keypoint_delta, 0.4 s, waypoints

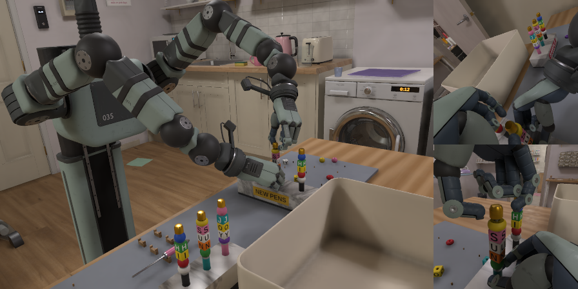R 116 344 724, 46 67 59, 79 -1 -61, 2, tips 13 27 104, 14 48 106, 6 37 57, -8 35 50. L 116 265 723, -26 96 -5, -24 -1 97, 16, tips 14 -19 91, 14 -60 91, 5 -37 62, -8 -34 55. Base. Camera 410, -3 32 95, 100 8 0

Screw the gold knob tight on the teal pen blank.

R499500500505499497498499502t501506499i501495499m500500499r500500500 L485499522506502442563502477t500500500i499500500m500500500r500500500
